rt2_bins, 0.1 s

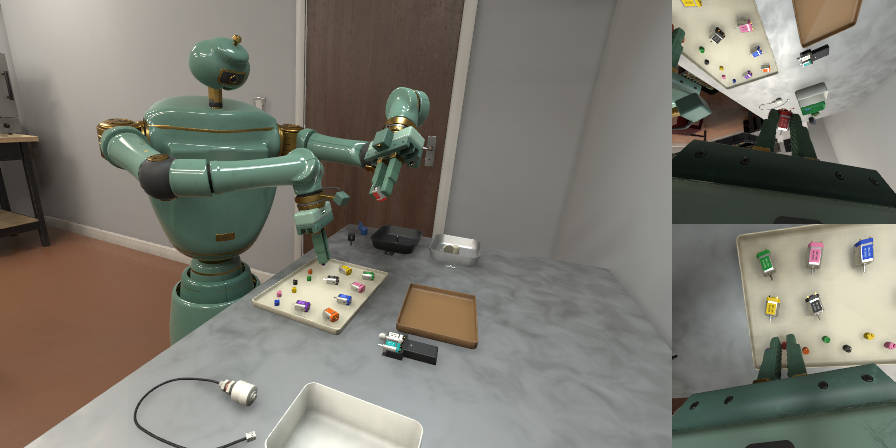R 561 130 40, 20 17 -96, 64 -77 -1, 9. L 706 165 226, 39 -56 -73, 92 16 36, 19. Camera 1206 -244 358, -81 51 -30, 52 85 4

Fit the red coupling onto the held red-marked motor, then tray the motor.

0 132 127 143 136 128 121 255 128 128 128 128 128 128 255
